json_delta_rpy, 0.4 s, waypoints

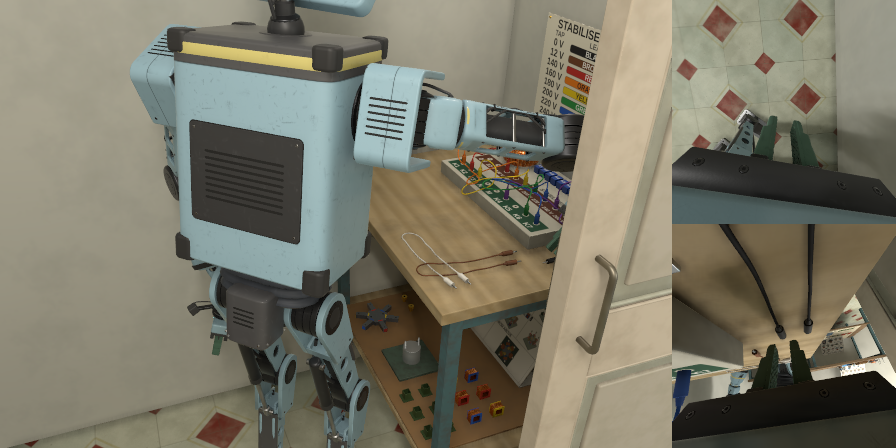R 320 -526 857, -54 47 -69, -66 -75 0, 18. L 34 288 474, -15 21 -97, 88 47 -4, 20. Base. Camera -1015 -618 1682, 77 38 -52, 44 -90 -2

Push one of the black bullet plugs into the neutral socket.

{"right": {"position": {"x": 0.4, "y": -0.1, "z": -21.1}, "rotation": {"roll": 0.0, "pitch": -0.1, "yaw": 0.1}}, "left": {"position": {"x": 0.1, "y": 0.0, "z": 0.0}}}
